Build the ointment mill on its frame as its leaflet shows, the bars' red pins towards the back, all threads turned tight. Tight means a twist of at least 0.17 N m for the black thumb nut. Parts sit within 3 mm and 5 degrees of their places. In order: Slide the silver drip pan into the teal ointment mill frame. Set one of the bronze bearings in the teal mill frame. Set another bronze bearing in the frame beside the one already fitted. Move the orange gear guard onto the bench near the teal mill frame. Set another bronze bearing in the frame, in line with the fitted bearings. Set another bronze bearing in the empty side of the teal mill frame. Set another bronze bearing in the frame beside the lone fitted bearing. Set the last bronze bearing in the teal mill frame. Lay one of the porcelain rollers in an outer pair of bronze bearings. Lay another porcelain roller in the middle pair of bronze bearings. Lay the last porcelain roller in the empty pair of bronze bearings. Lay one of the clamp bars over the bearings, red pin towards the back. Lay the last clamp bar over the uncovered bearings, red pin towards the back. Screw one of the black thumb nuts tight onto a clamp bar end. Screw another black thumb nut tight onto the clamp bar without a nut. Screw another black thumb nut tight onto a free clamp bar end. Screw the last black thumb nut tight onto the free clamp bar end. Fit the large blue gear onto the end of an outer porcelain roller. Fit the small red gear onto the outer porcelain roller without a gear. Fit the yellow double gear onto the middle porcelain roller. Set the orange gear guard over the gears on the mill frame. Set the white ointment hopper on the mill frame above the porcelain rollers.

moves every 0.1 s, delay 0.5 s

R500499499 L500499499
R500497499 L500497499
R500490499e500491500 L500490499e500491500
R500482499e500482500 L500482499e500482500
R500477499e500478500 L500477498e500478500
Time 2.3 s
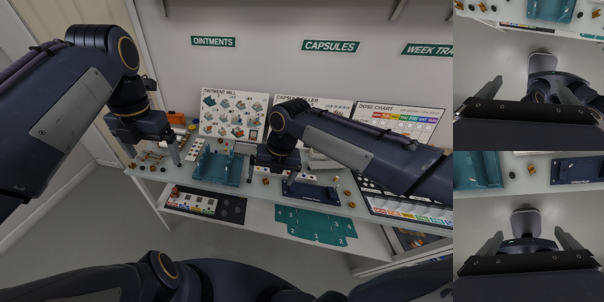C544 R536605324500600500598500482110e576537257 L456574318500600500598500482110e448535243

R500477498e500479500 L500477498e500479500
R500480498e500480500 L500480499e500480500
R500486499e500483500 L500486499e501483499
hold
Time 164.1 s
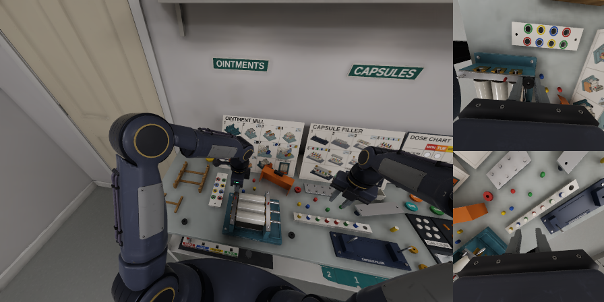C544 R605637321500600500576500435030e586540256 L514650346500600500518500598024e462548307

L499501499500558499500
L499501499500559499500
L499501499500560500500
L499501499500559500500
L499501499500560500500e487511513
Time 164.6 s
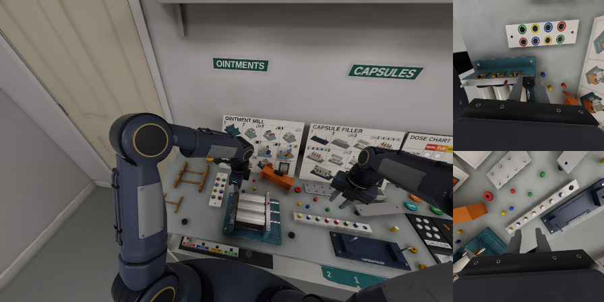C544 R605637321500600500576500435030e586540256 L514650346499600500542500591024e461548308

L499501499500559500500
L499501499500559500500
L499501499500560500500
L499501499500560500500
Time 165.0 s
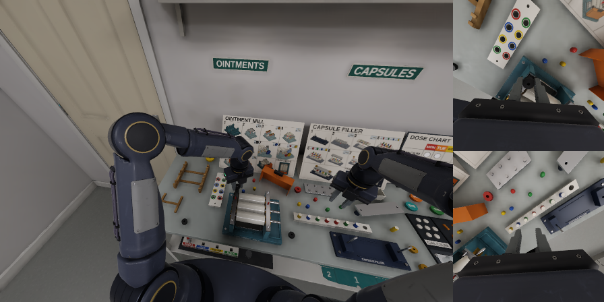C544 R605637321500600500576500435030e586540256 L514650346500600500599500513024e454552313

L499501499500560500500e489515513
L499501500500560500500
L499501500500559500500
L499501500500559500500
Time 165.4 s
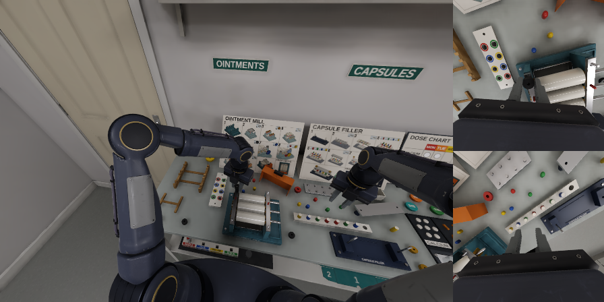C544 R605637321500600500576500435030e586540256 L514650346500600500580500440024e450556317

L499501500500560500500e492517512
L499501500500560500500
L499501500500559500500
L499501500500561501500e494518512
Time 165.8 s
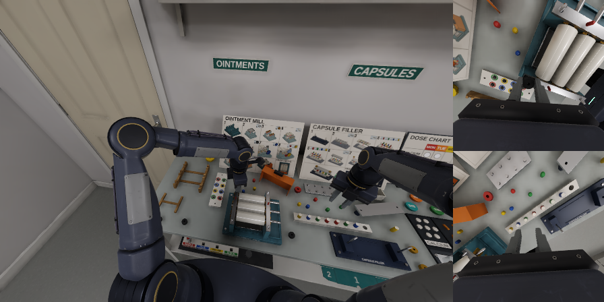C544 R605637321500600500576500435030e586540256 L514650346500600500502500400024e446561321

L500501500500560500500
L500501500500558500500
L500501500500559500500
L500501500500559500500e495519510
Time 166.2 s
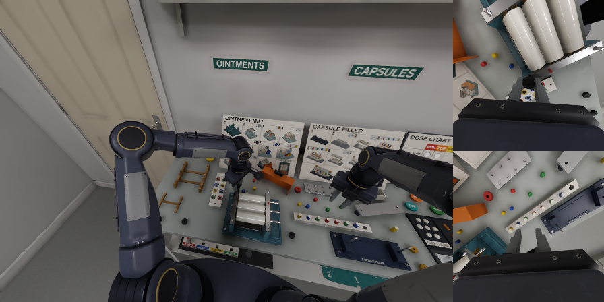C544 R605637321500600500576500435030e586540256 L514650346500600500417500444024e441568326

L500501499500557500510
L500501500500536500507
L500501500500513500500
hold
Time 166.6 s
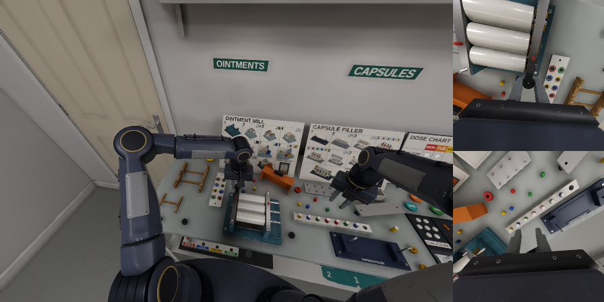C544 R605637321500600500576500435030e586540256 L514650347500600500405500530024e439575330

hold
L499500499
hold
hold
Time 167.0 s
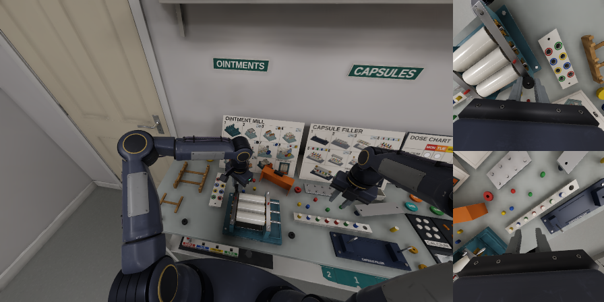C544 R605637321500600500576500435030e586540256 L514650346500600500433500574024e438579333

hold
L499500499500475500500
L499500499500450500500e505489495
L500499499501442500500
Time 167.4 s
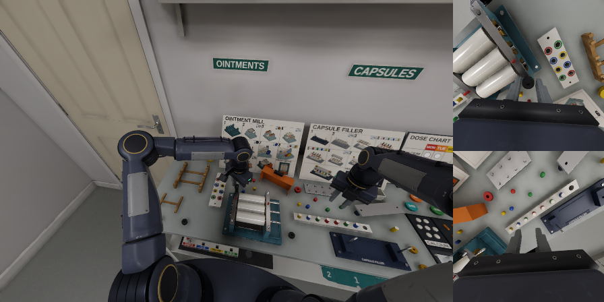C544 R605637321500600500576500435030e586540255 L514651347500600500434500575031e438580333

L499499499501441500500
L499499499500442500500e505486493
L499499499500441500500
L499499499500441500500
L499499499500441500500e506487491
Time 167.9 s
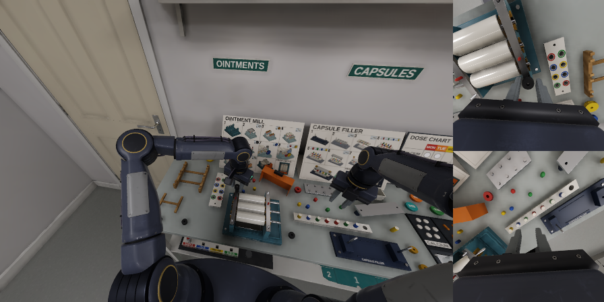C544 R605637321500600500576500435030e586540255 L514651346500600500407500536031e439575330

L500499499500441500500
L499499499500440500500
L499499499500442500500e507488491
L499499498500442500500
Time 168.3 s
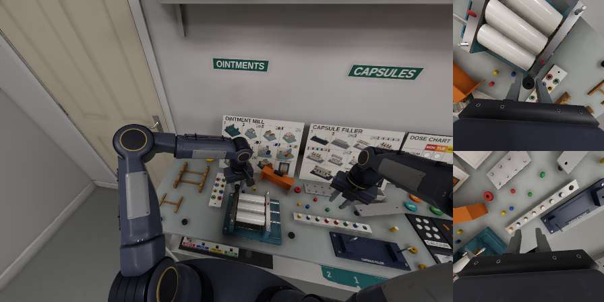C544 R605637321500600500576500435030e586540255 L514651346500600500409500460031e441570328

L500499499501441500500
L500499499501440500500e510489492
L499499499500440500500
L499500499500441500500
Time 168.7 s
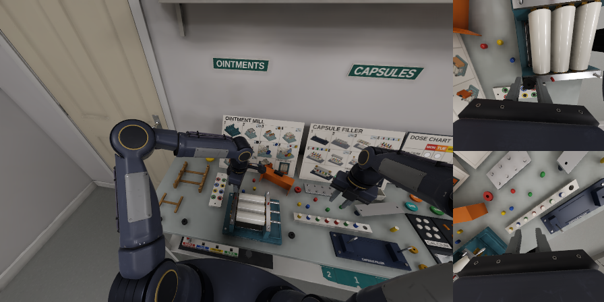C544 R605637321500600500576500435030e586540255 L514650346500600500475500403031e444563323

L500499499500441500500
L500499499500441500500
L499499499500441500500e509493491
L499499499500441500500
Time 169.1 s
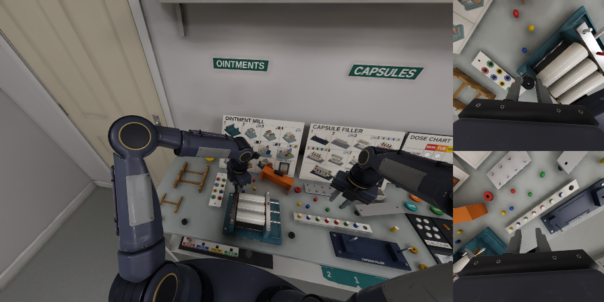C544 R605637321500600500576500435030e586540256 L514651346500600500569500427031e449557318

L499499499501442500500
L500499499501442500500
L499500499500442500500
L499499500500442499500e510494493
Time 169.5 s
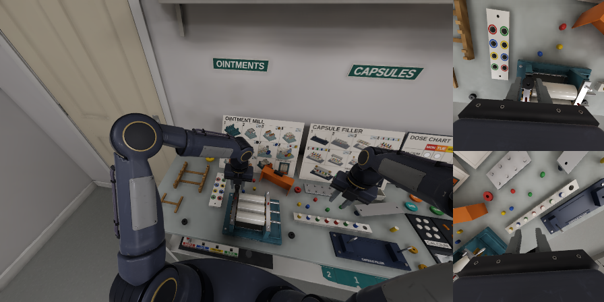C544 R605637321500600500576500435030e586540255 L514651346499600500600501508031e454553314

L499499499501442500500
L499499499501446500469
L499499499500466500500
L499499499500489500500
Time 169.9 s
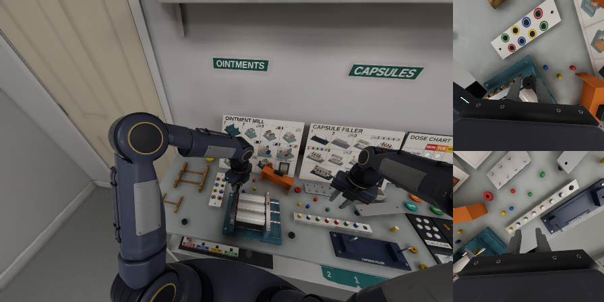C544 R605637321500600500576500435030e586540255 L514650346499600500565500576031e458550310

L499500499500498500500
hold
hold
hold
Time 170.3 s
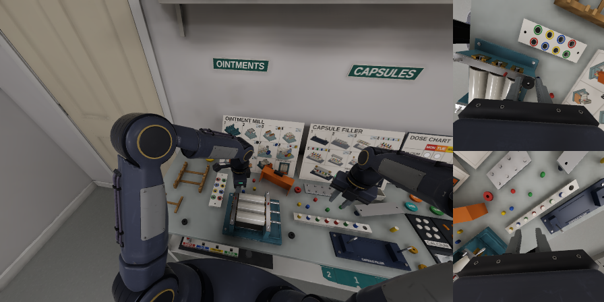C544 R605637321500600500576500435030e586540256 L514651346500600500484500599031e464547305

hold
hold
hold
L498500499
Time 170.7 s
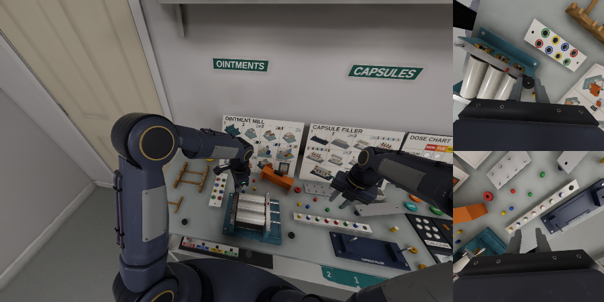C544 R605637321500600500576500435030e586540256 L514650346500600500474500596024e464547305

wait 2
L498500499500524500500
L498501499500548500500e487507511
L498501499500556500500
L498501499500556500500
L498501499500557500500
L498501499500558500500
L498501499500557500500
L498501500500557500500e487511513
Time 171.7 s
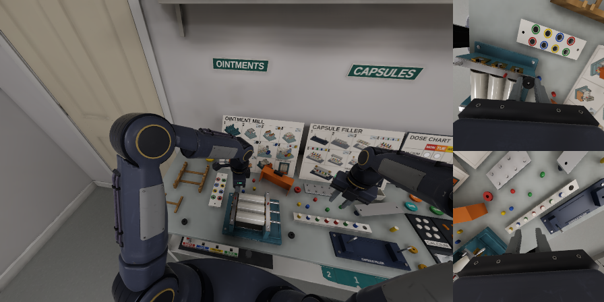C544 R605637321500600500576500435030e586540256 L514650346500600500520500598024e460549308

L498501500500557500500
L498501500500556500500
L498501500500556500500
L498501500500557501500
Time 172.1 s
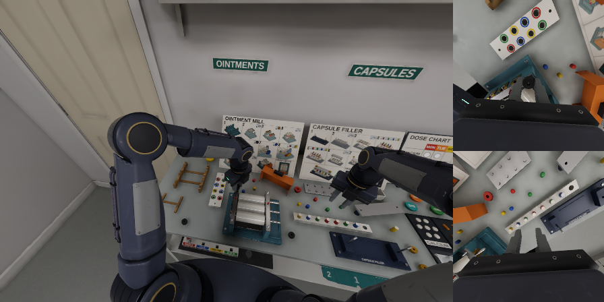C544 R605637321500600500576500435030e586540256 L514650346500600500582500558024e456551311

L499501500500557501500e490513513
L499501499500557500500
L499501499500558500500
L499501499500557500500
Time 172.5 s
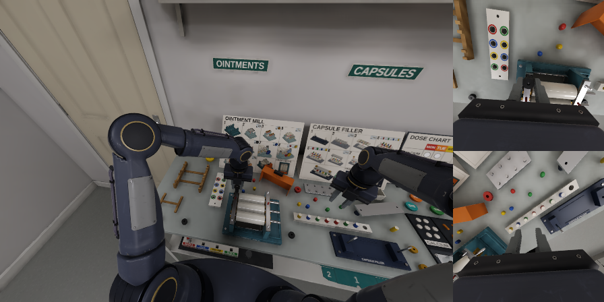C544 R605637321500600500576500435030e586540256 L513650346500600500597500475024e451554316

L499501499500557500500e491515512
L499501499500557500500
L499501499500558500500
L499501499500557500500e493516510
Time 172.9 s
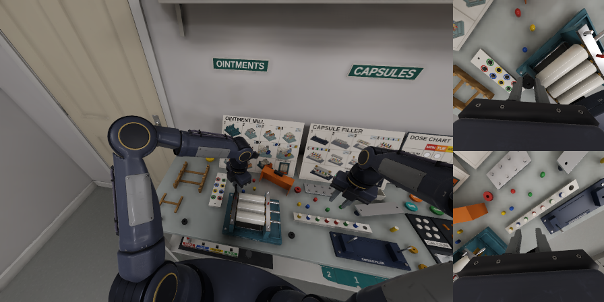C544 R605637321500600500576500435030e586540256 L514650346500600500544500410024e447559320

L499501499500558500500
L499501499500556500500
L499501499500558500500e494517510
L498501499500558500500
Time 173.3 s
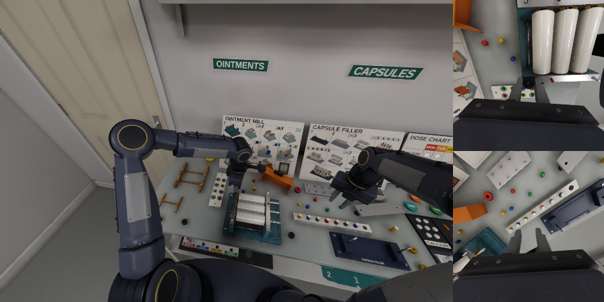C544 R605637321500600500576500435030e586540256 L514651346500600500451500413024e442566325

L498501499500557500500
L498501499500557500500e495518509
L498501499500558500500
L498501499500553500510
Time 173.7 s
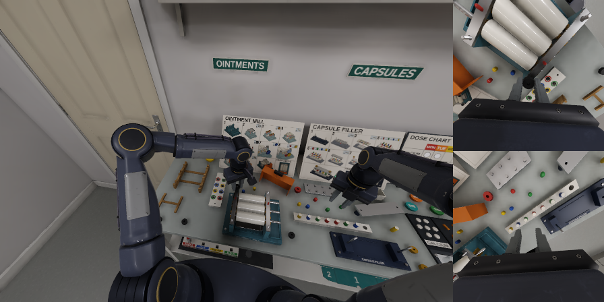C544 R605637321500600500576500435030e586540255 L514650346500600500402500481024e439573329

L498501499500533500507
hold
L498501499500502500500
hold
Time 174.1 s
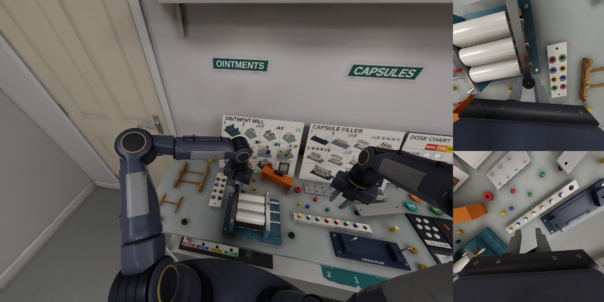C544 R605637321500600500576500435030e586540255 L514650346500600500416500554024e438578332

hold
hold
hold
hold
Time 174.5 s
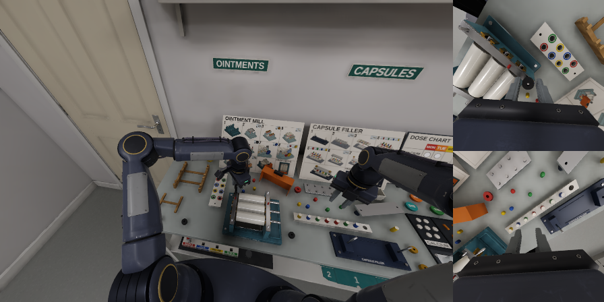C544 R605637321500600500576500435030e586540255 L513651346500600500453500588034e437581333

hold
L500499499
hold
L500499499
L500499499
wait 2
L499499499500475500500e501497499
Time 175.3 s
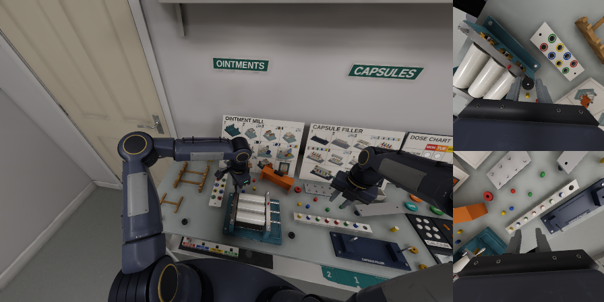C544 R605637321500600500576500435030e586540255 L513651346500600500454500589031e437581333

L499499499500451500500
L500499499500443500500
L500500499500443500500e505486493
L499500499501442500500
L499499499501442500500e505487493
L500498499500442500500
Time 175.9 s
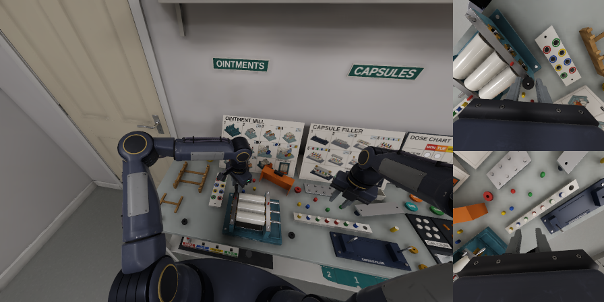C544 R605637321500600500576500435030e586540255 L514651346500600500432500573031e437581333

L499499499500442500500
L499499499500442500500
L499500498500441500500e507488492
L500500499500443500500
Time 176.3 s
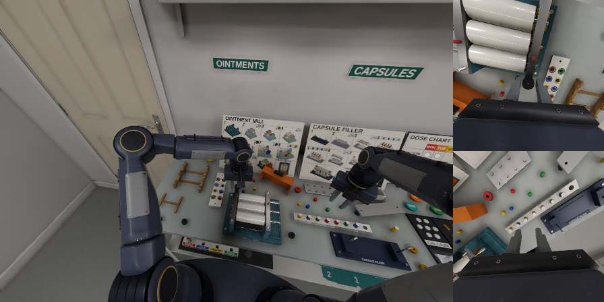C544 R605637321500600500576500435030e586540255 L514651346500600500401500484031e440572329

L500499499500442500500
L499498499500443500500
L499499499500443500500e508489492
L499500499500441500500
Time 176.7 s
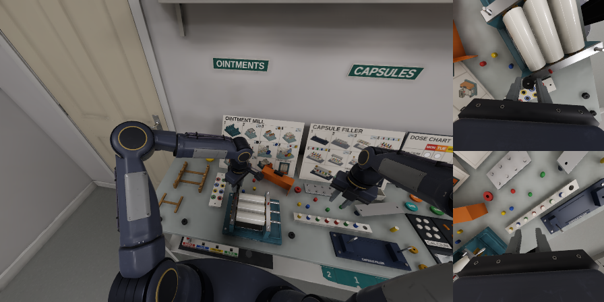C544 R605637321500600500576500435030e586540255 L514651346500600500450500414031e443566325

L499500499500442500500
L500499499501442500500e510490491
L500499499500443500500
L499499499500442500500
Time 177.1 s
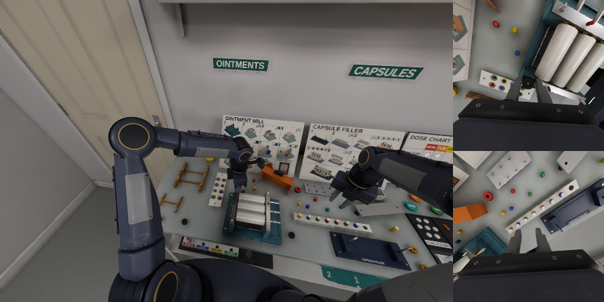C544 R605637321500600500576500435030e586540255 L514650346500600500535500406031e447560321

L499499499500442500500
L499500499500442500500
L499499500501441500500e510493492
L499499499501442500500
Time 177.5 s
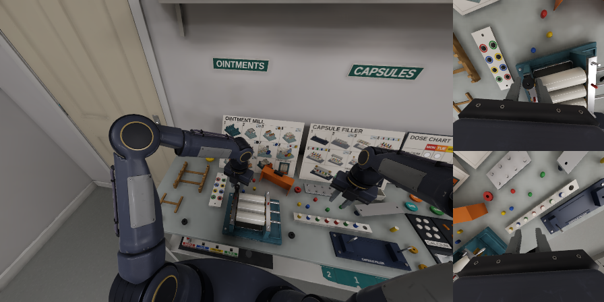C544 R605637321500600500576500435030e586540256 L514651346500600500594500467031e451555316

L499500499500442500500
L500499499500441500500
L500499499500441500500
L499499499501443500500
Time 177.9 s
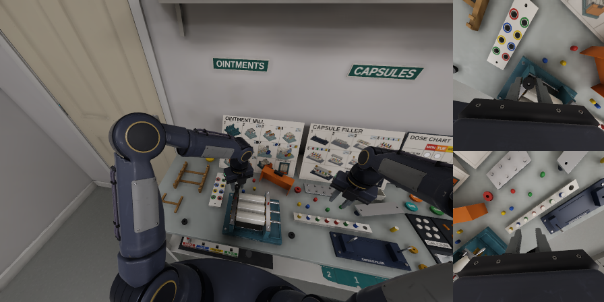C544 R605637321500600500576500435030e586540256 L514651346500600500591500542031e455552313

L499499499501447500469e509496492
L499499499500466500500
hold
L499500499
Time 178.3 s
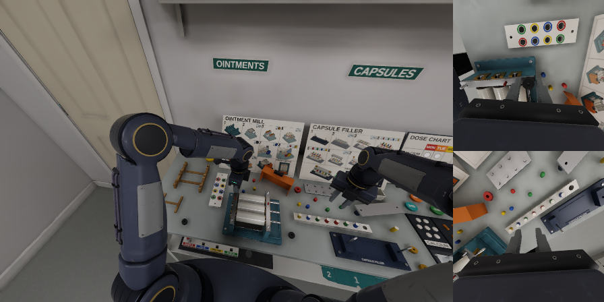C544 R605637321500600500576500435030e586540256 L514651346500600500524500597031e460549308

hold
hold
hold
hold
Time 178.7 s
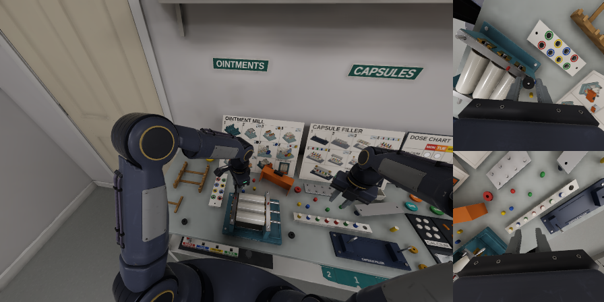C544 R605637321500600500576500435030e586540256 L514650346500600500463500593031e464547305

L499500499500524500500
L499500499500549500500
L499500499500557500500
L499500499500559500500
L499500499500558499500
L499500499500558500500e486509513
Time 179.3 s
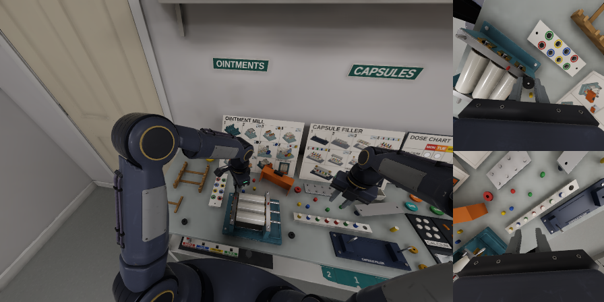C544 R605637321500600500576500435030e586540256 L514651346500600500463500593024e464547305

L499500499500557500500
L499500499499557500500
L499500499499558500500
L499500499500558500500
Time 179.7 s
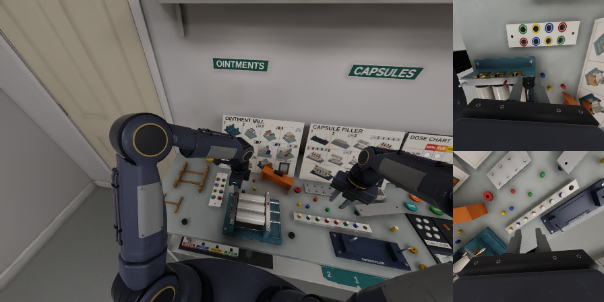C544 R605637321500600500576500435030e586540256 L514651346500600500552500586024e458550310

L499500499500557500500e489512512
L499500499500557500500
L499500499500558500500
L499500499500558500500
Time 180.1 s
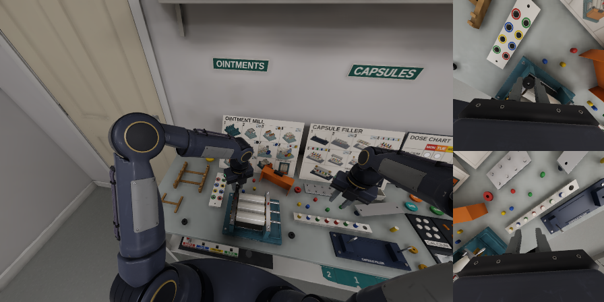C544 R605637321500600500576500435030e586540256 L514651346500600500599500515024e453553314

L499500499500559500500e491514512
L499500499500558500500
L499500499500558500500
L499500499500559500500
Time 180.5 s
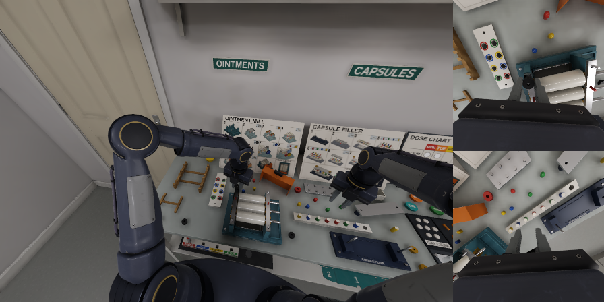C544 R605637321500600500576500435030e586540255 L514651346500600500575500434024e448558319

L499500499500558500500e493517512
L499500499500559500500
L499500499500558500500
L499500499500558500500e495516510
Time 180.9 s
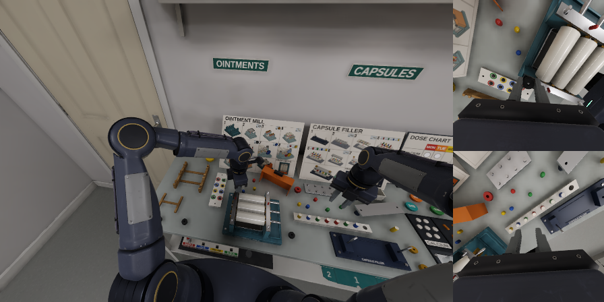C544 R605637321500600500576500435030e586540255 L514651346500600500496500400024e444563323

L499500499500558500500
L499500499500558500500
L499500499500557500500e496517509
L499500499500557500500
